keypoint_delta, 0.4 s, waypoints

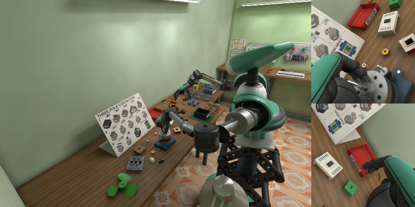R 198 579 1239, 0 100 1, -99 0 12, 96, tips 15 -12 123, 24 106 124, 6 107 125, -10 40 66, -22 39 59. L 36 665 929, 1 100 0, 37 0 -93, 17, tips 15 -30 124, 23 -62 125, 7 -63 126, -10 -42 56, -22 -42 51. Base. Camera 1578, -2 44 90, 100 4 0

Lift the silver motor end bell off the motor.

R499499499t500503501i500497501m500497500l500500500 L499428499495501515506501487t502479493i498510497m499512495r500500500l500500500 B500500500
